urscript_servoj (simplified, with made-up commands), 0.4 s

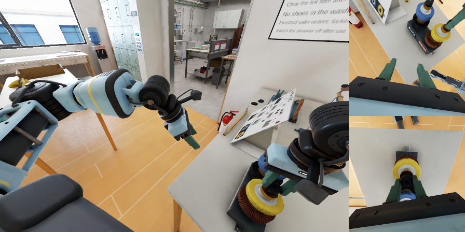R joints 130 41 -94 119 -79 89 -97, 426 -155 994, 1 0 -100, 11 99 0, 30. L joints 122 47 -86 120 -87 61 9, 474 84 1025, 23 -52 -83, -91 -42 1, 54. Torso joints 407. Base. Camera 193 35 1328, 73 32 -60, 40 -92 0
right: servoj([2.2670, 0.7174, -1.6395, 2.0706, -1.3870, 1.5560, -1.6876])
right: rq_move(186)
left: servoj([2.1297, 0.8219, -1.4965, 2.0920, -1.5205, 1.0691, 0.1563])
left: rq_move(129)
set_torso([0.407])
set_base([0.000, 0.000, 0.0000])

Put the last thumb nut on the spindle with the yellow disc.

right: servoj([2.2532, 0.7185, -1.6463, 2.0745, -1.4033, 1.5465, -1.6856])
right: rq_move(213)
